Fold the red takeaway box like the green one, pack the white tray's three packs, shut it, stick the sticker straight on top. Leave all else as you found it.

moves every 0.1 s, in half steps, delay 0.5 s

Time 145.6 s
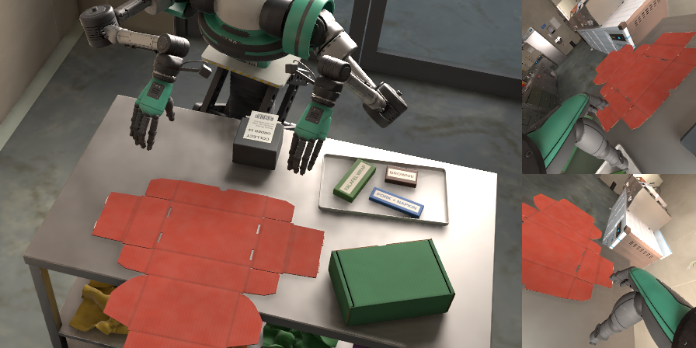C548 R452836586500600500456500410096t515488623i521606624m504606625r487607622l472604602e405814666 L541830567500600501546500589096t515512623i521394624m504394625r487393622l472396602e602840624

hold
R502500501
R506504502501500496500
R512508502504500491500
R522514504506498485500e499506502
R532520506507498477500e499506502
R541524509509498469500e499510502
R551528513511498464500e499516502
R561526514516500457500e500516500
R570524520519502449500e500518500
R577518522523504444500e501522503
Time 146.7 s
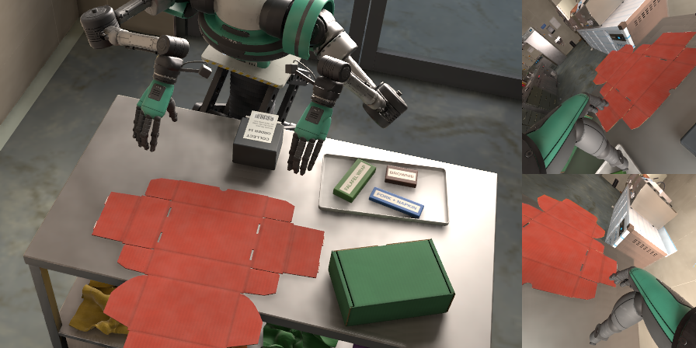C548 R456838587507600503457506410096t515488623i521606624m504606625r487607622l472604602e406815666 L541830567500600501546500589096t515512623i521394624m504394625r487393622l472396602e602840624

R582510526526506437500e501524503
R586498528532510433500e503526503
R586488528538514427500e500530504
R583470523542518422500e502530505
R577458518547522419500e502534507
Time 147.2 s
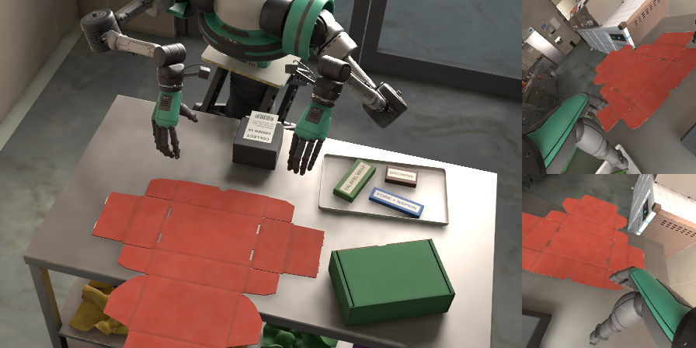C548 R472844591542589515463532413096t515488623i521606624m504606625r487607622l472604602e406820667 L541830567500600501546500589096t515512623i521394624m504394625r487393622l472396602e602840624

R565440509554526418500e504532508
R551432500562528414500e504534508
R533424487569528413500e505536510
R511424470576530411500e505538510
R492424452582530411500e507538511
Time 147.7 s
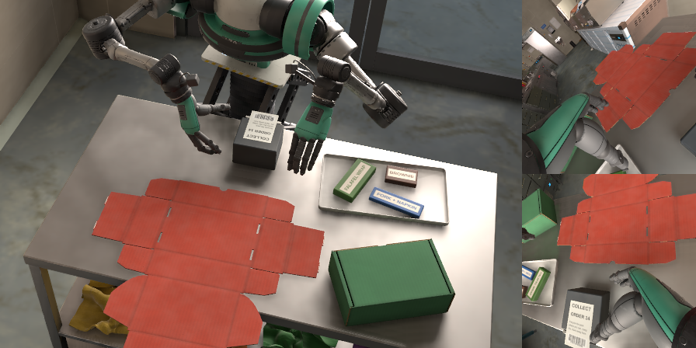C548 R495840598587540528488573433096t515488623i521606624m504606625r487607622l472604602e406827668 L541830567500600501546500589096t515512623i521394624m504394625r487393622l472396602e602840624

R480432428586534413500e511534506
R486436405582538418500e520520492
R500448391574542427500e528504476
R511468391569542440500e535492468
R513492396570542449500e536486466
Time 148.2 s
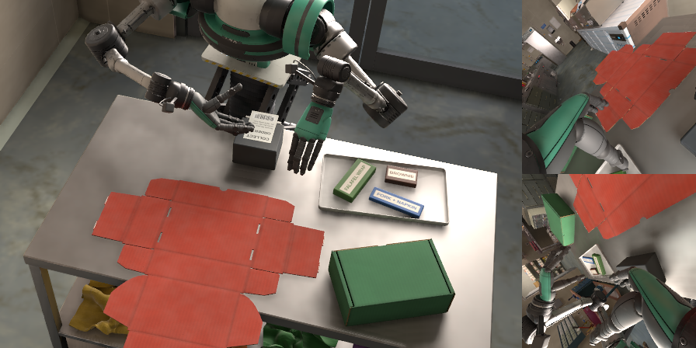C548 R505818594591458502541589481096t515488623i521606624m504606625r487607622l472604602e408836670 L541830567500600501546500589096t515512623i521394624m504394625r487393622l472396602e602840624

R510516405570542456500e537482469
R504540414573542459500
R491554420580542457500
R469564418590544448500
R445566420594550437500
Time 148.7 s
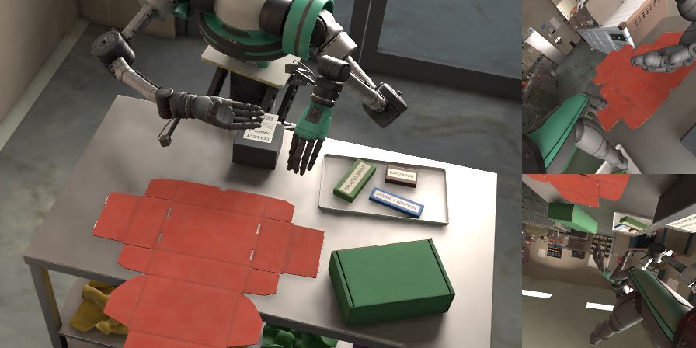C548 R502805567542433439587549506096t515488623i521606624m504606625r487607622l472604602e415836664 L541830567500600501546500589096t515512623i521394624m504394625r487393622l472396602e602840624

R437568434594552431500
R443566457590552431500e535458475
R455560483585552433500e530452477
R463550501578552435500e529456481
R475542514570548439500e529464485
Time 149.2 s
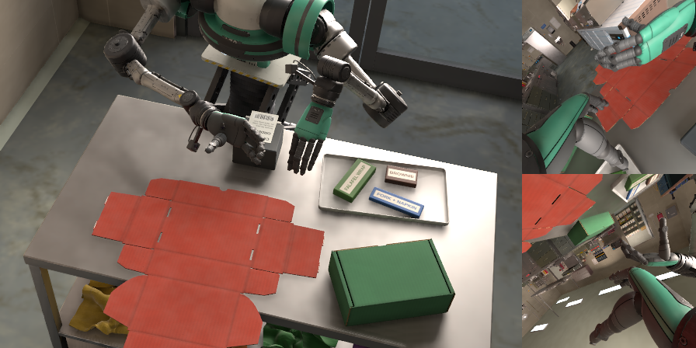C548 R496819543492486401599509491096t515488623i521606624m504606625r487607622l472604602e424830657 L541830567500600501546500589096t515512623i521394624m504394625r487393622l472396602e602840624

R485530522563546445500e528464487
R496522528558542449500e526468488
R503516531551538455500e522472491
R507508533544534461500e520476492
R508502531539528470500e519478494
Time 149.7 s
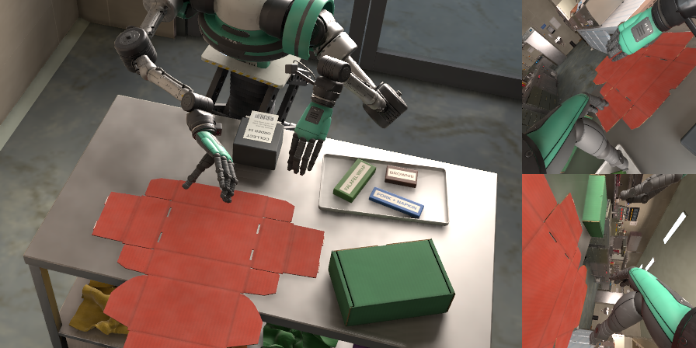C548 R483838537468567433578478442096t515488623i521606624m504606625r487607622l472604602e432820651 L541830567500600501546500589096t515512623i521394624m504394625r487393622l472396602e602840624

R510500529533522474500e514482497
R511498523527518480500e514484497
R508498518520514486500
R507498511512508492500
R502496505506504496500
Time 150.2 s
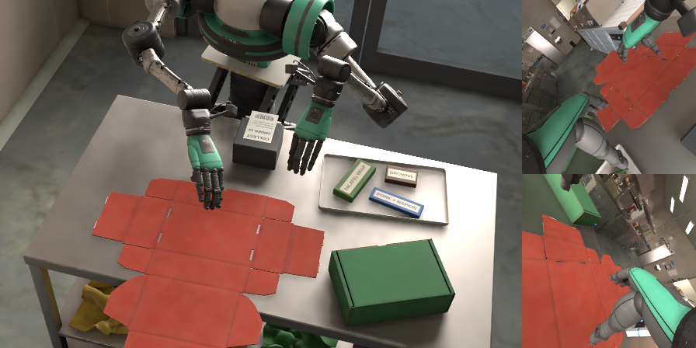C548 R483844546487597480545488411096t515488623i521606624m504606625r487607622l472604602e438814649 L541830567500600501546500589096t515512623i521394624m504394625r487393622l472396602e602840624

hold
hold
hold
L488508474500514500500e510478497
L475518446500528500500e504470489
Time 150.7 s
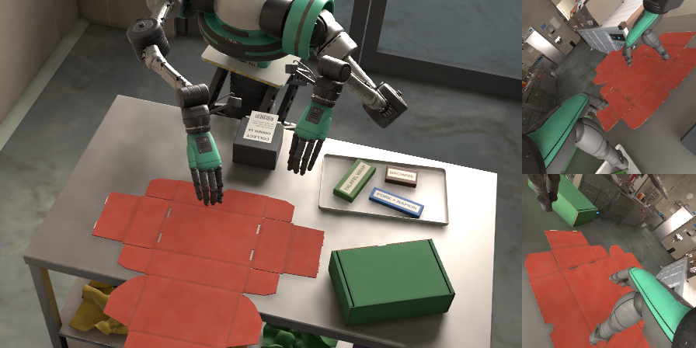C548 R486844552500600499532500405096t515488623i521606624m504606625r487607622l472604602e440812649 L541830567500600501546500589096t515512623i521394624m504394625r487393622l472396602e602840624

L471526429500536500500
L470526427498538499500
L469528429497538501500
L469526429497536501500
L469526429500536500500
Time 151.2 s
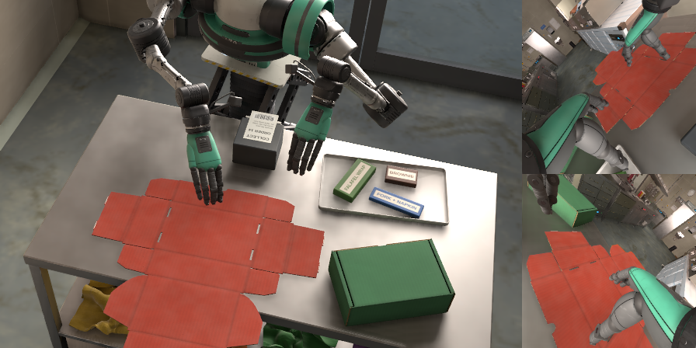C548 R486844552500600500532500405096t515488623i521606624m504606625r487607622l472604602e440811649 L540831564500600501551499586096t515512623i521394624m504394625r487393622l472396602e602837623

L469524429500538500500
L466526430497538501500
L469524435497534501500
L479516458498522499500
L491506484498510499500
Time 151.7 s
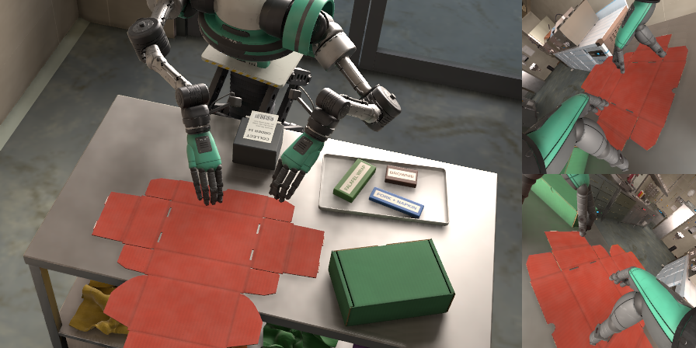C548 R486844552500600500532500405096t515488623i521606624m504606625r487607622l472604602e440811649 L533837547500600501573500568096t515512623i521394624m504394625r487393622l472396602e594837616

hold
hold
hold
hold
Le508494501
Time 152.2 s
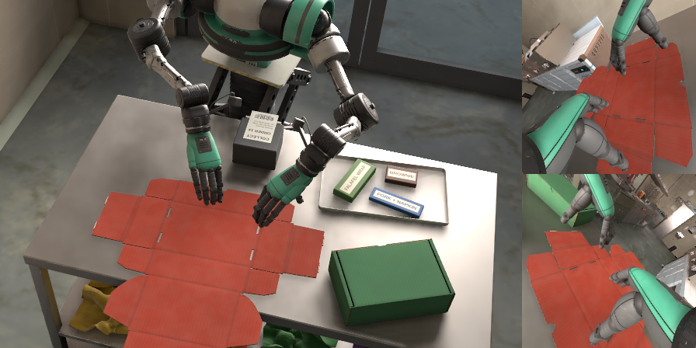C548 R486844552500600500532500405096t515488623i521606624m504606625r487607622l472604602e440811649 L526843531500600501590499544096t515512623i521394624m504394625r487393622l472396602e578834606

L500498500e523480502
Le533466504
Le535462504
Le532460506
Le528462506
